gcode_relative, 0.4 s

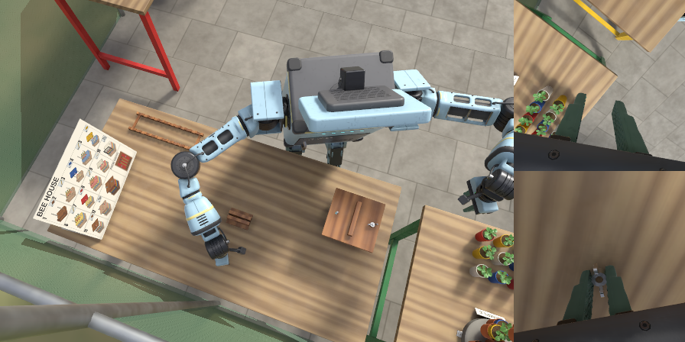R 471 -462 39, 0 0 -100, 100 10 0, 17. L 403 400 324, 1 -1 -100, -100 1 -1, 34. Base. Camera 659 -291 1540, -34 -1 -94, 7 100 -3

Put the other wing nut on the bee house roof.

T1 G91 G1 X-17.6 Y78.7 Z39.0 A0.2 B0.0 C24.9 S0.0
